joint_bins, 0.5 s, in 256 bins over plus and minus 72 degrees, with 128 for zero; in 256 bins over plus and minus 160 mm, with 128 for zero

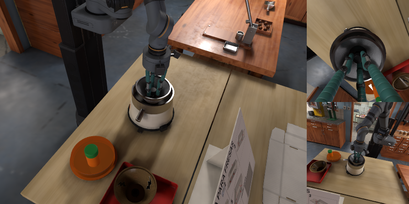R joints 20 19 33 106 -13 47 33, 490 -285 157, 0 -1 -100, 99 11 -1, 28. Torso joints 806. Camera 738 -919 835, -24 63 -74, 90 42 7

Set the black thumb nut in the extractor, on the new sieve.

114 148 131 123 127 131 222 0 128
